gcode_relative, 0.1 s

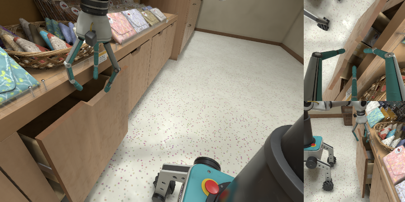R 500 -132 520, 14 1 -99, 99 10 14, 71, tips 0 -42 200, 37 21 199, -37 21 199. Camera 190 184 783, 27 -75 -60, -91 -41 10

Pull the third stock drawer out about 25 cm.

G91 G1 X-0.6 Y-0.6 Z-7.9 A0.0 B0.0 C0.0 S62.1
M100 (thumb) 0.0 0.9 0.0
